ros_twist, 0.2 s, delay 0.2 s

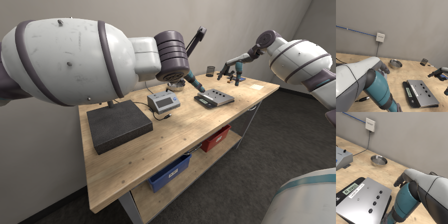R 603 -793 128, 1 16 -99, 100 -7 -1, 75, tips 22 -5 154, 21 125 154, 9 54 93. L 581 -408 190, -3 -75 -66, -100 5 0, 85, tips 22 14 152, 21 -129 153, 9 -54 93. Camera 247 -53 361, 67 -49 -55, -59 -81 0

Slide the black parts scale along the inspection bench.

right_twist: {linear: {x: 0.051, y: 0.234, z: -0.024}, angular: {x: -0.17, y: 0.03, z: -0.17}}
right_gripper: {position: 0.052}
right_thumb: {thumb_x: 0.000, thumb_y: 0.033, thumb_z: 0.002}
right_index: {index_x: 0.000, index_y: -0.035, index_z: 0.002}
right_middle: {middle_x: 0.000, middle_y: 0.000, middle_z: 0.000}
left_twist: {linear: {x: -0.051, y: 0.218, z: 0.047}, angular: {x: 0.16, y: -0.02, z: 0.02}}
left_gripper: {position: 0.085}
left_thumb: {thumb_x: 0.000, thumb_y: 0.000, thumb_z: 0.000}
left_index: {index_x: 0.000, index_y: 0.000, index_z: 0.000}
left_middle: {middle_x: 0.000, middle_y: 0.000, middle_z: 0.000}
